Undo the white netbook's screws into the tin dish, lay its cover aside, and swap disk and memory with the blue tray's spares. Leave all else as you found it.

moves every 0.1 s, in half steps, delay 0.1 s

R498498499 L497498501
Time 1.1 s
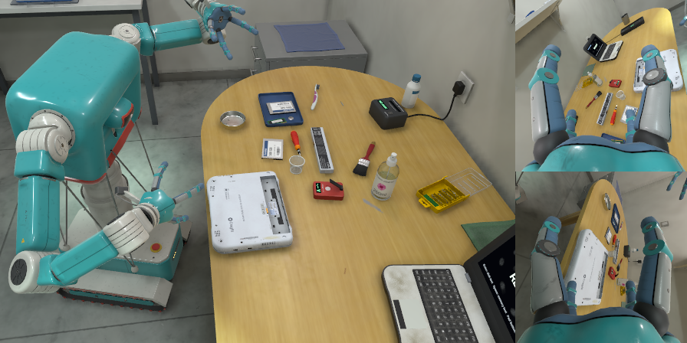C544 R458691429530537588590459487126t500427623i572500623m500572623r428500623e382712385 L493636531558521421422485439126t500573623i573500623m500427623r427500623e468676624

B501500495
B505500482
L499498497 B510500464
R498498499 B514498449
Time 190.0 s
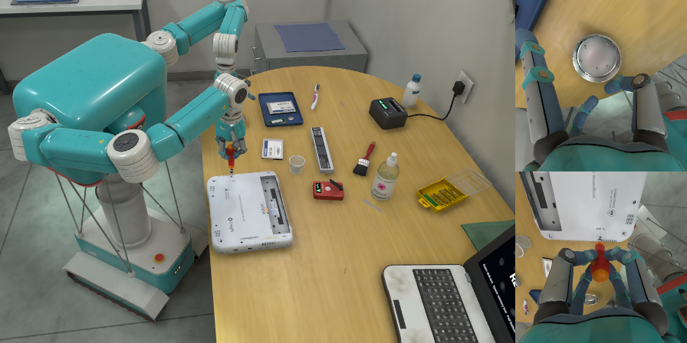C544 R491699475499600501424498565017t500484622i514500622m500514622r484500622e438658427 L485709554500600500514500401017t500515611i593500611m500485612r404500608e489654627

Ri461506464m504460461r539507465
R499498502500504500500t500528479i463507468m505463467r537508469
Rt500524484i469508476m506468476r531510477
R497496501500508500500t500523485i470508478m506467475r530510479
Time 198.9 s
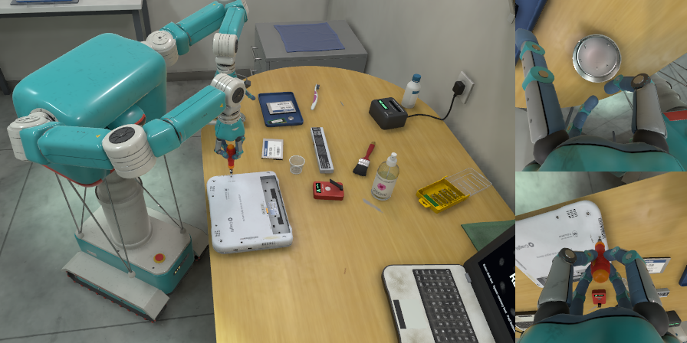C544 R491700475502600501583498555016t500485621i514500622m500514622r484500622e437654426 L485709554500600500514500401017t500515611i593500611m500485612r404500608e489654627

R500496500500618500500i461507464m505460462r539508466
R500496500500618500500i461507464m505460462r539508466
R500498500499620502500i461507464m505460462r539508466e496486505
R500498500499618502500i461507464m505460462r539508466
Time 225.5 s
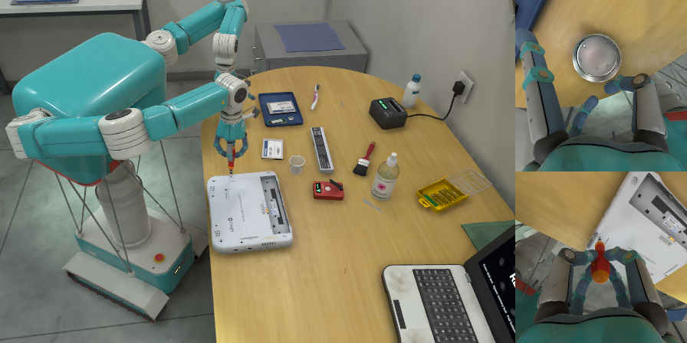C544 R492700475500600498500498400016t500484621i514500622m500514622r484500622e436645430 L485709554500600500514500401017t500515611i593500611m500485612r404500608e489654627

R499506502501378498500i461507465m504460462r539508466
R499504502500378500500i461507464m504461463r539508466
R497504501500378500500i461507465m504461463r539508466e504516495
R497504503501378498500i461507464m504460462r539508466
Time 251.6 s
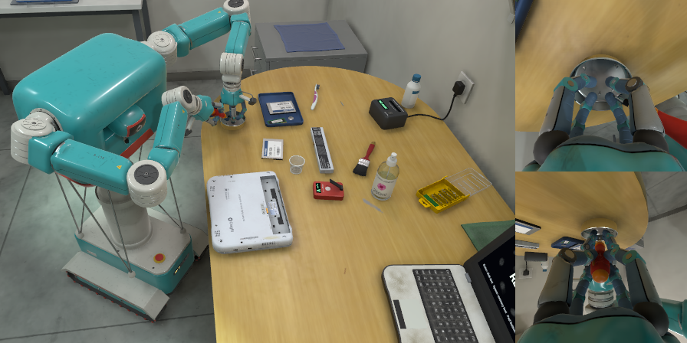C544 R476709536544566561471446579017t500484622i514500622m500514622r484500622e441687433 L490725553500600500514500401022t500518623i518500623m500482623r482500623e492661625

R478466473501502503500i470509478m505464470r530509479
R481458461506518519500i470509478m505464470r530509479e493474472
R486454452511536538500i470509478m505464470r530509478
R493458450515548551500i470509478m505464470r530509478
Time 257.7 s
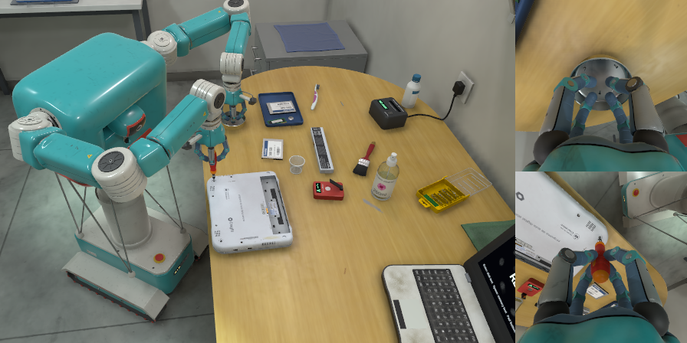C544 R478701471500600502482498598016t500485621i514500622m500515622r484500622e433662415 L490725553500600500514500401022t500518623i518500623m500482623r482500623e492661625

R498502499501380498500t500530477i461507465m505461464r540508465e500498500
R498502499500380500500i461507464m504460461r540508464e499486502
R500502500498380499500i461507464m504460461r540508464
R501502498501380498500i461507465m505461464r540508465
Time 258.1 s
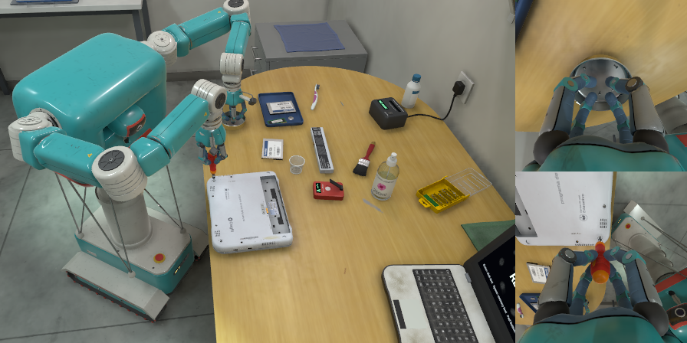C544 R478701471498600502413498550016t500485621i514500622m500515622r484500622e433661415 L490725553500600500514500401022t500518623i518500623m500482623r482500623e493661625

R501502498501380498500i461507465m505461465r540508465e502508501
R500502500500386500500i461507464m505461464r540508464
R499502502500424500500i461507465m504461464r540508465
R499502502500470500500i461507465m504460464r540508465
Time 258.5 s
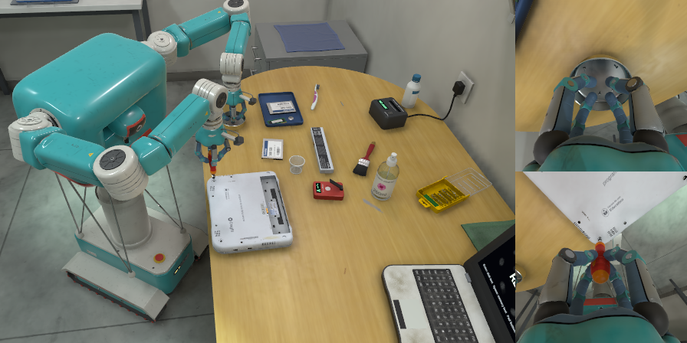C544 R478701470498600499406498467016t500485621i514500622m500515622r484500622e434661416 L490725553500600500514500401022t500518623i518500623m500482623r482500623e492661625

Ri461507465m504461464r540508465
Ri461507465m505461464r540508465
Ri461507465m505461464r540508465
Rt500529477i461507464m504460463r540508464
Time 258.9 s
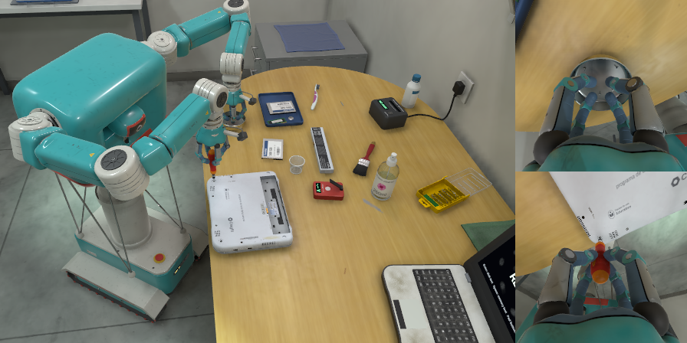C544 R478701471498600499411498455016t500485621i514500622m500515622r484500622e434662417 L490725553500600500514500401022t500518623i518500623m500482623r482500623e492661625

Ri461507465m504461464r540508465
Rt500529478i461507465m505461464r540508465
Ri461507465m504461464r540508465
R499498502i461507465m504460464r540508465
R499494502500508500500i461507465m504460463r540508465
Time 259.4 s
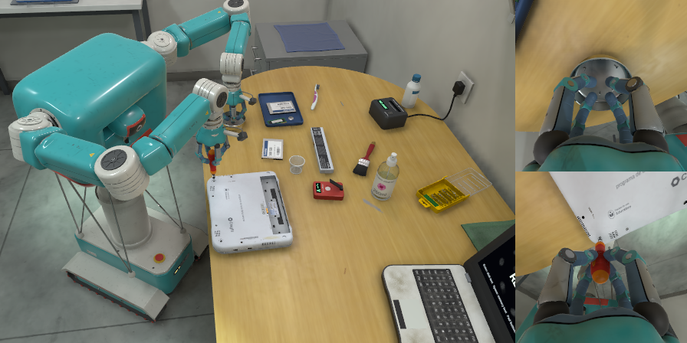C544 R478701470498600499411498455016t500485621i514500622m500515622r484500622e434662417 L490725553500600500514500401022t500518623i518500623m500482623r482500623e492661625

R497494501500548500500i461507465m504460463r540508465e495486496
R497494501500592500500t500527480i463508468m505462467r538509468e489468494 Le500494496
R496494500500612500500t500523485i469509477m506468476r532510477
R496494500500616500500t500522486i470509479m506468476r530509479e492480493
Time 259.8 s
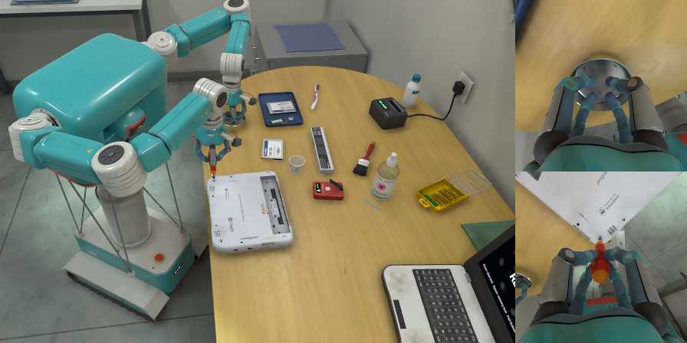C544 R478700470498600500400498498016t500484621i514500622m500515622r484500622e433659416 L490725553500600500514500401022t500518623i518500623m500482623r482500623e492661625

R497498503502618501500t500525483i467508474m505462466r534509474
R499498504500618500500t500528480i464507469m504459460r537508470
R497498503499618502500t500530477i461507464m504458455r540507465e496482500
R499496504499618502500i461507464m504459460r540507465
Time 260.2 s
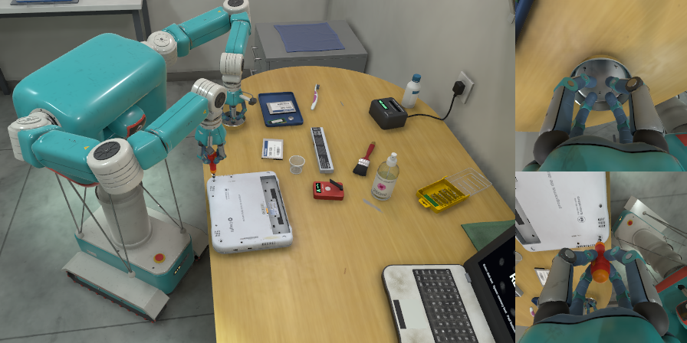C544 R478700471499600502434498575016t500484622i514500622m500514622r484500622e432655415 L490725553500600500514500401022t500518623i518500623m500482623r482500623e492661625

R499496502500618500500i461507464m505461464r540507465
R499498502500618500500i461507464m505461464r540507465e496484500
R499498502500618500500i461507464m504460462r540507465
R499496502500618500500i461507464m504460461r540507465
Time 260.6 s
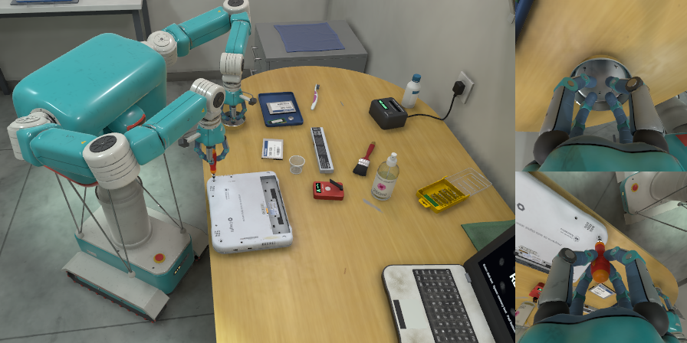C544 R478700471501600502516498599016t500484622i514500622m500515622r484500622e430651415 L490725553500600500514500401022t500518623i518500623m500482623r482500623e492661625

R499496502500618500500i461507464m504460461r540507465
R499496502501618503500i461507464m504460462r539507465
R499496502501616503500i461507464m504460462r539507465
R502498501500616500500i461507464m504460462r540507465
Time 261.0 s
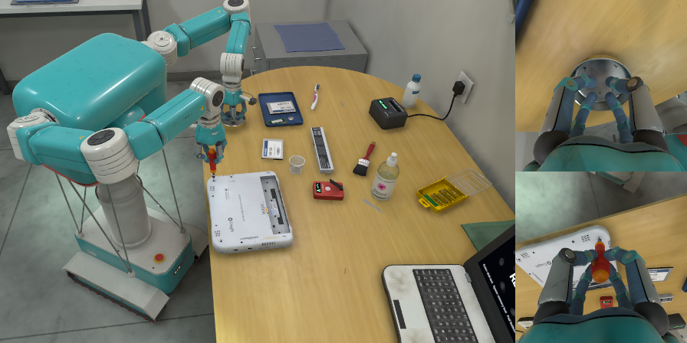C544 R478700471502600501586498552016t500484622i514500622m500514622r484500622e430648416 L490725553500600500514500401022t500518623i518500623m500482623r482500623e492660625

R502498501500618500500i461507464m504460462r540507465e496476509
R500496500500620500500i461507464m504460462r539507465
R500496500499618502500i461507464m504460462r539507465
R498498499499616502500i461507464m504460462r539507465
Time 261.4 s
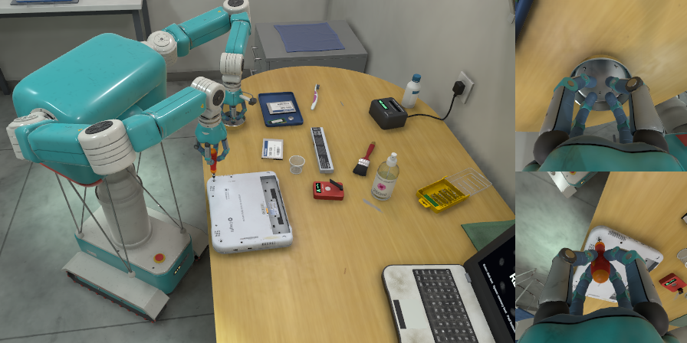C544 R479700471502600499595498468016t500484622i514500622m500514622r484500622e429644418 L490725553500600500514500401022t500518623i518500623m500482623r482500623e492661625

R498498499500618500500i461507464m504460462r540507465e496476511
R498496499500618500500i461507464m504460462r539507465
R499496497500618500500i461507464m504460462r539508465
R498498499500608500500i461507464m504460462r539508465
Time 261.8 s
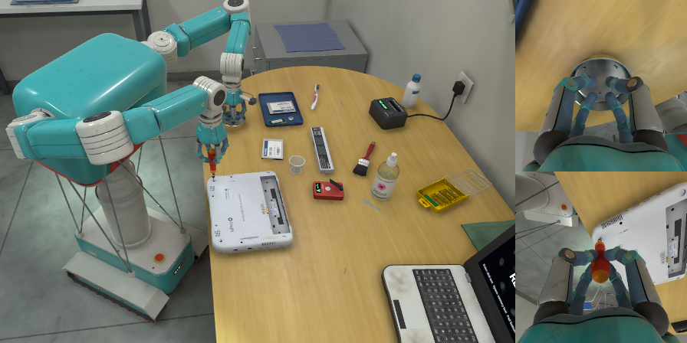C544 R479700471500600498536498407016t500484622i514500622m500514622r484500622e428639420 L490725553500600500514500401022t500518623i518500623m500482623r482500623e492661625

R498496499500570500500i461507464m504460462r539508465e498484510
R497496501500526500500i461507464m504460462r539508465
Rt500528480i463508468m505462466r538508469
Rt500523485i469509477m506467475r532510477
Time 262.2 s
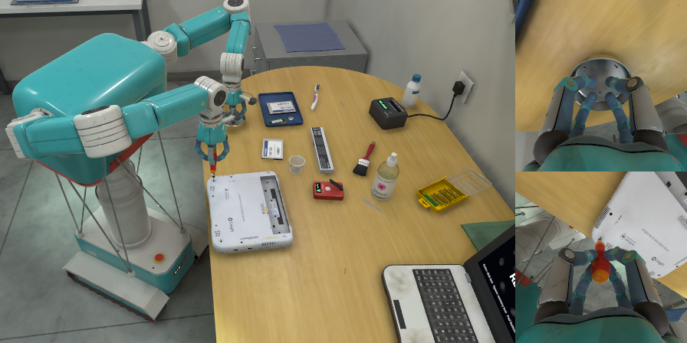C544 R479700470500600498495498400016t500484622i514500622m500514622r484500622e428636421 L490725553500600500514500401022t500518623i518500623m500482623r482500623e492660625

R500498500i470509478m506467475r530509479
R498500499i470509478m505464470r530509479
R499502497i470509478m505464470r530509479
R499504497i470509478m505464470r530509479
R498508499500492500500t500524484i468508476m505463468r532509477
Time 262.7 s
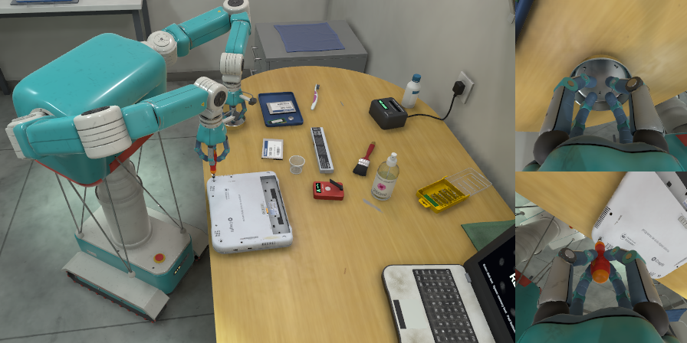C544 R479700470500600498495498400017t500484622i514500622m500514622r484500622e428637421 L490725553500600500514500401022t500518623i518500623m500482623r482500623e492661625

R499508502500452500500t500527481i465508471m504460463r536508472
R499508502500408500500t500529478i462507466m504459459r538508467
R499508502498386499500t500530477i461507464m504459459r540507465e507524492
R497506501498382499500i461507464m504460463r539507465e505522491
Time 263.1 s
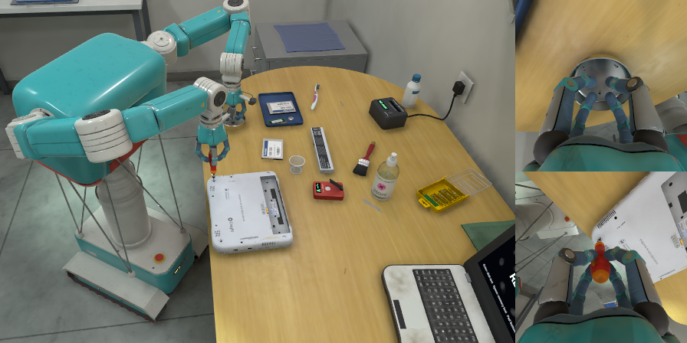C544 R479700471501600499529498404016t500484622i514500622m500514622r484500622e428639420 L490725553500600500514500401022t500518623i518500623m500482623r482500623e492661625

R497506501500380500500i461507464m505461464r539507465
R498506499500382500500i461507464m505461463r539507465
R498506499500380500500i461507464m504460463r539507465e505524491
R497506501500380500500i461507464m504460462r539507465
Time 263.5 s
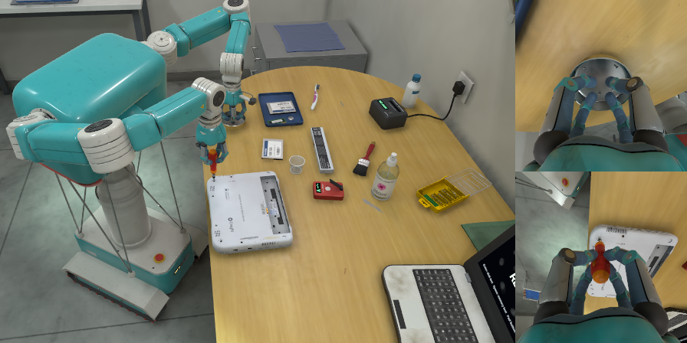C544 R479700471502600499591498459016t500485621i514500622m500515622r484500622e429644418 L490725553500600500514500401022t500518623i518500623m500482623r482500623e492661625

R496506500498380499500i461507464m504460463r539507465
R496504500498380499500i461507464m504460463r539507465e505524493
R496504500500380500500i461507464m505461463r539507465
R496504499500380500500i461507464m504460463r539507465e503522493
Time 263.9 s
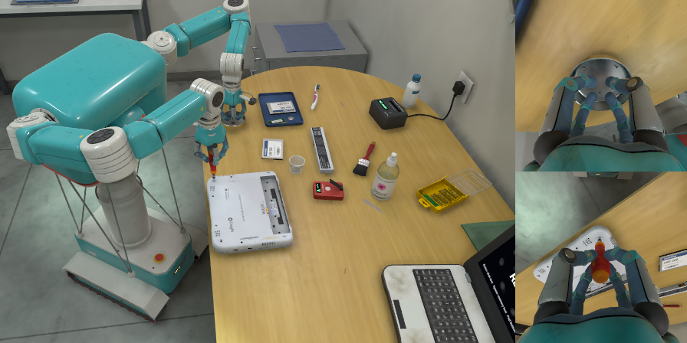C544 R478701471502600501590498544016t500485621i514500622m500514622r484500622e430648416 L490725553500600500514500401022t500518623i518500623m500482623r482500623e492661625

R496504499500380500500i461507464m504460463r539507465
R498504499500380500500i461507464m504460463r539507465
R498504499501382498500i461507464m504460463r539508465e503518497
R498504499501380498500i461507464m504460463r539508465
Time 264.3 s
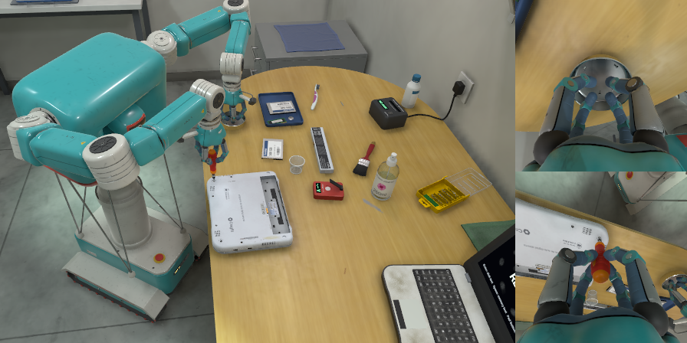C544 R478701471501600502524498597016t500485621i514500622m500514622r484500622e431653415 L490725553500600500514500401022t500518623i518500623m500482623r482500623e492660625

R498504499498380499500i461507464m504460463r539508465
R499504497498380499500i461507464m504460463r539508465
R501504498500380500500i461507464m504460463r539508465e506516502
R501504498500380500500i461507464m504460463r539508465
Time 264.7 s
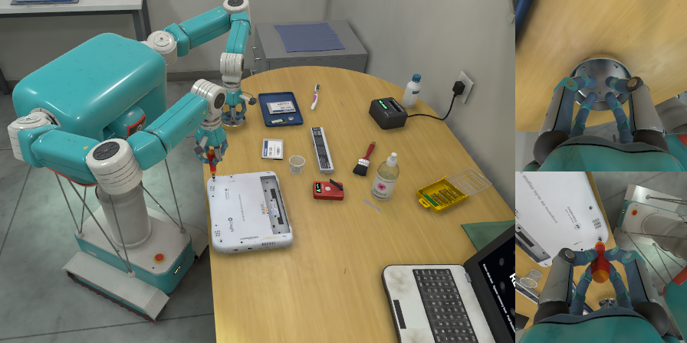C544 R478701471499600502441498581016t500485621i514500622m500514622r484500622e432656415 L490725553500600500514500401022t500518623i518500623m500482623r482500623e492660625

R500504500501380498500i461507464m505461463r539508465
R500504500501380498500i461507464m504460463r539508465e504514501
R500504500500380500500i461507464m504460463r539508465
R500504500498388499500i461507464m504460463r539508465
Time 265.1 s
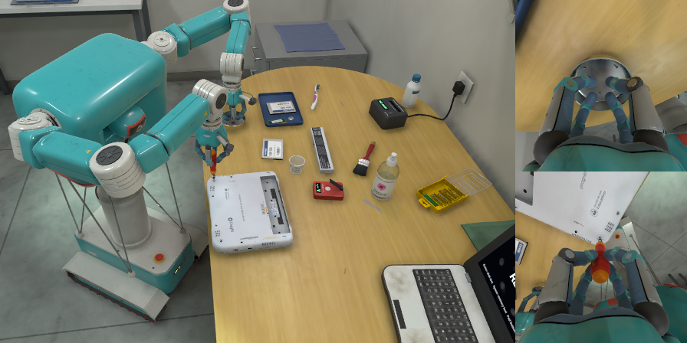C544 R478701470498600501400498506016t500484621i514500622m500514622r484500622e432658415 L490725553500600500514500401022t500518623i518500623m500482623r482500623e492661625

R500504500500428500500i461507464m504460463r539508465
R500504500500472500500i461507464m504460463r539508465
R499504502i461507464m504460463r539508465
Ri461507464m504460463r539508465
